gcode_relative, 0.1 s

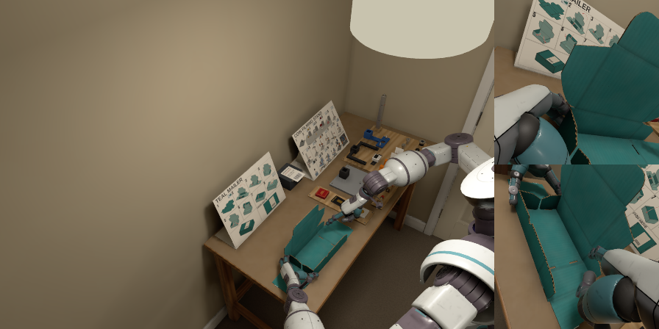R 553 -105 83, -15 -14 -98, 75 63 -21, 0, tips 36 102 108, 38 177 119, 7 36 102. L 605 217 25, 3 -85 -53, -100 -3 -2, 119, tips 22 15 151, 30 -136 149, 7 -135 154. Base. Camera 35 973 1493, 56 -49 -66, -71 -70 -8

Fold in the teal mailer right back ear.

T1 G91 G1 X12.1 Y-14.8 Z-8.7 A-0.5 B0.5 C3.8 S0.0
T1 M100 (middle) 0.0 0.7 -1.6
T2 G91 G1 X0.0 Y0.0 Z0.0 A0.0 B0.0 C0.0 S115.1
T2 M100 (thumb) -0.5 -2.4 0.8
T2 M100 (index) 0.0 1.6 0.6
T2 M100 (middle) -0.1 1.6 0.0
